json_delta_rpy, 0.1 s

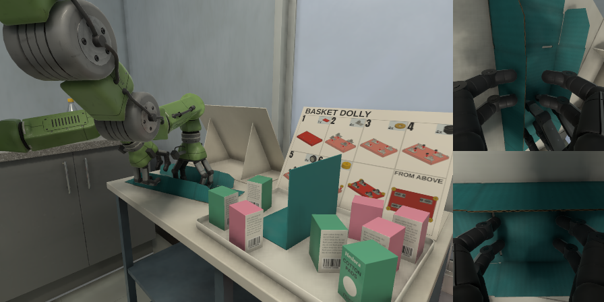R 517 83 16, 1 1 -100, -31 95 0, 73, tips 18 -44 146, 18 45 146, -18 44 146, -18 -44 146. L 448 181 43, 55 18 -81, 77 26 58, 29, tips 18 23 130, 18 -22 130, -18 -22 130, -18 23 130. Base. Camera 51 -587 320, 66 72 -23, 73 -68 -1

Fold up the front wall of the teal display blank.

{"right": {"grip": 0.59}, "left": {"position": {"x": 3.3, "y": 0.8, "z": -3.7}, "rotation": {"roll": 0.2, "pitch": -0.5, "yaw": 0.1}, "index": {"index_x": 0.0, "index_y": -1.6, "index_z": 0.2}}}
